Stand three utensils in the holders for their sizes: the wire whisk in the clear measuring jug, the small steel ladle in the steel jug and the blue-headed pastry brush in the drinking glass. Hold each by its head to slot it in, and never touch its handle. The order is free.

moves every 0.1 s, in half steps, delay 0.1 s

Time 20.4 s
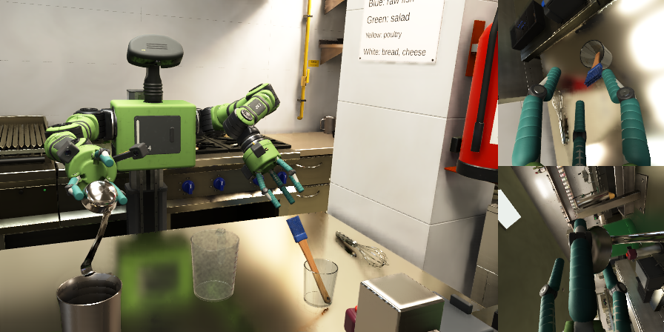C514 R443550415549498413481597487064e381556526 L526577494556567451420529448061e510529589

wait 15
R500512502
R500528502
R498554504
R496576504
R494594504
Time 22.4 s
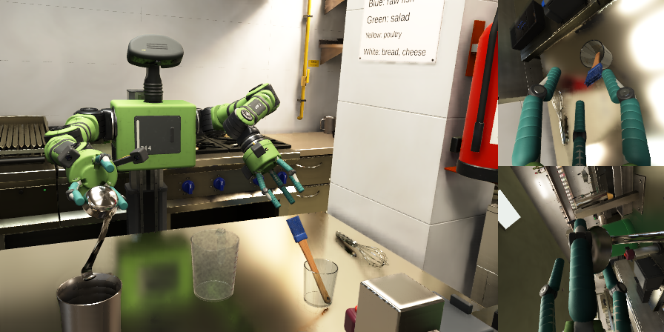C514 R443554416549498413481597487064e381559526 L526577494556567451420529448061e510529589

R492602504
R492606504
R492604506
R492594504
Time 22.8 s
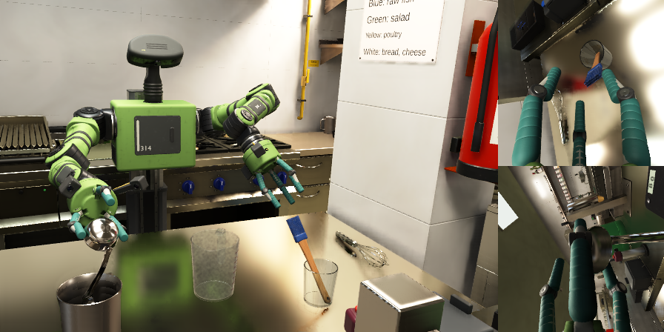C514 R442569417549498413481597487064e381573528 L526577494556567451420529448061e510529589

R494578506
R496556504
R498538504500500500524
R498520500
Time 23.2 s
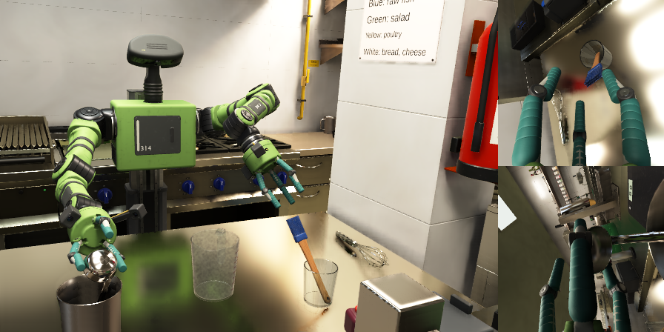C514 R441583417549498413481597487064e383580530 L526577494556567451420529448061e510529589

R500512500
hold
hold
hold
